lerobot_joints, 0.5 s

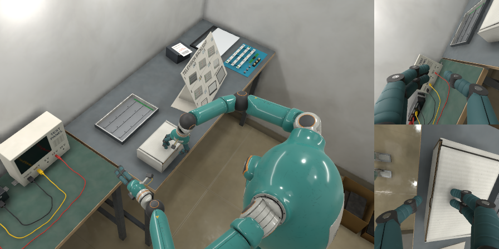R joints 88 28 -63 85 65 -90 60, 533 12 82, 21 4 -98, 96 20 21, 54, tips 0 -37 145, 12 35 146, -12 34 146. L joints 33 77 -33 115 -15 -24 117, 598 298 177, 94 -29 -17, -28 -39 -88, 27, tips 0 23 145, 12 -22 147, -12 -22 147. Torso joints 455. Base. Camera 46 828 1386, 30 -57 -76, -83 -56 9
{"right_j1.pos": 87.8, "right_j2.pos": 28.1, "right_j3.pos": -62.6, "right_j4.pos": 85.3, "right_j5.pos": 64.7, "right_j6.pos": -90.0, "right_j7.pos": 59.8, "right_grip.pos": 43, "right_thumb_x.pos": 0.0, "right_thumb_y.pos": -37.1, "right_thumb_z.pos": 145.2, "right_index_x.pos": 11.5, "right_index_y.pos": 34.9, "right_index_z.pos": 146.3, "right_middle_x.pos": -11.5, "right_middle_y.pos": 34.0, "right_middle_z.pos": 146.2, "left_j1.pos": 33.1, "left_j2.pos": 76.9, "left_j3.pos": -33.1, "left_j4.pos": 115.0, "left_j5.pos": -14.5, "left_j6.pos": -24.2, "left_j7.pos": 117.1, "left_grip.pos": 22, "left_thumb_x.pos": 0.0, "left_thumb_y.pos": 22.8, "left_thumb_z.pos": 145.4, "left_index_x.pos": 11.5, "left_index_y.pos": -21.9, "left_index_z.pos": 146.8, "left_middle_x.pos": -11.5, "left_middle_y.pos": -21.5, "left_middle_z.pos": 146.8, "t1.pos": 454.6, "forward.pos": 0.0, "left.pos": 0.0, "turn_left.pos": 0.0}

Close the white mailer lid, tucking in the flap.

{"right_j1.pos": 87.7, "right_j2.pos": 28.4, "right_j3.pos": -62.2, "right_j4.pos": 85.8, "right_j5.pos": 65.2, "right_j6.pos": -90.7, "right_j7.pos": 59.9, "right_grip.pos": 50, "right_thumb_x.pos": 0.0, "right_thumb_y.pos": -38.6, "right_thumb_z.pos": 145.3, "right_index_x.pos": 11.5, "right_index_y.pos": 39.7, "right_index_z.pos": 146.3, "right_middle_x.pos": -11.5, "right_middle_y.pos": 39.7, "right_middle_z.pos": 146.8, "left_j1.pos": 38.0, "left_j2.pos": 80.7, "left_j3.pos": -35.4, "left_j4.pos": 105.6, "left_j5.pos": -16.8, "left_j6.pos": -13.1, "left_j7.pos": 112.4, "left_grip.pos": 22, "left_thumb_x.pos": 0.0, "left_thumb_y.pos": 22.6, "left_thumb_z.pos": 145.3, "left_index_x.pos": 11.5, "left_index_y.pos": -22.0, "left_index_z.pos": 146.7, "left_middle_x.pos": -11.5, "left_middle_y.pos": -21.8, "left_middle_z.pos": 146.2, "t1.pos": 454.5, "forward.pos": 0.0, "left.pos": 0.1, "turn_left.pos": 0.0}
